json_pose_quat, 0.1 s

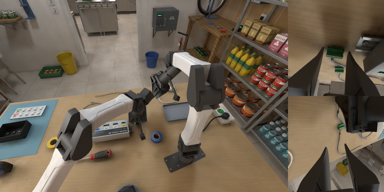R 359 -274 142, 21 56 -80, -19 83 53, 33. L 319 -154 15, 40 -12 -91, 29 96 0, 46. Camera -84 -30 648, 66 -26 -70, -37 -93 0
{"right": {"position": [0.359, -0.274, 0.142], "rotation": [0.131, -0.060, 0.947, 0.289], "gripper": 0.033}, "left": {"position": [0.319, -0.154, 0.015], "rotation": [0.214, 0.145, 0.966, -0.030], "gripper": 0.046}}

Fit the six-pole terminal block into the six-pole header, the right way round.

{"right": {"rotation": [0.131, -0.059, 0.947, 0.289]}, "left": {"position": [0.319, -0.154, 0.014], "rotation": [0.212, 0.145, 0.966, -0.032], "gripper": 0.020}}
